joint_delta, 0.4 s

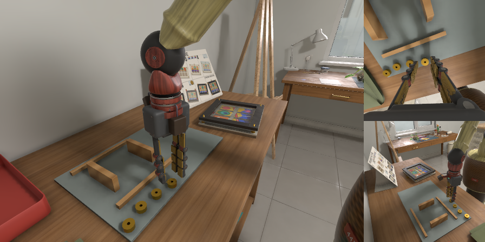R joints 1 17 45 77 0 41 -145, 617 -7 898, -1 0 -100, -58 -81 0, 37. Torso joints 249. Base. Camera 490 336 1218, 24 -86 -44, -97 -26 -1

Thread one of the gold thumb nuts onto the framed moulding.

R500515507496500482500500 B500500500
